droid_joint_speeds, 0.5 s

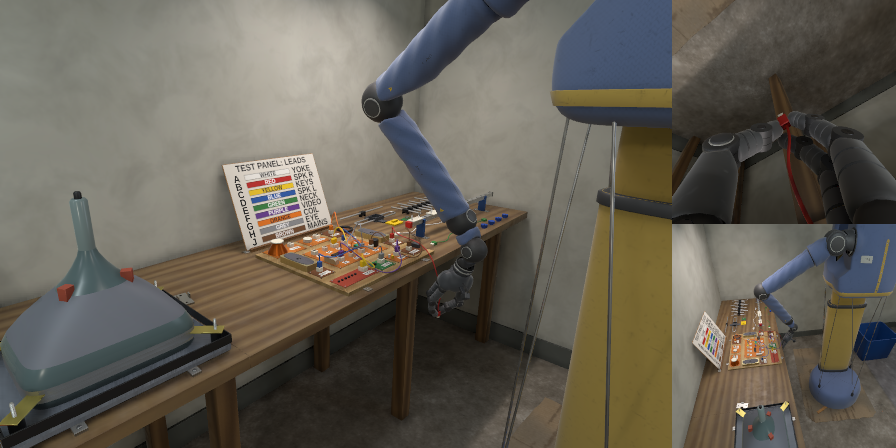R joints 3 60 -115 95 23 -59 120, -91 -574 556, 0 -41 -91, 86 -46 21, 0, tips 0 -13 176, 15 14 179, -15 3 174. Torso joints 921. Base. Camera 956 209 1232, -59 -75 -29, -79 61 0

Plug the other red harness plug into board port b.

[0.07, 0.08, -0.13, 0.20, 0.15, -0.07, -0.16, 1.00, 0.000, 0.033, -0.021, 0.000, -0.024, -0.014, 0.000, -0.023, -0.011, -0.001, 0.000, 0.000, 0.000]
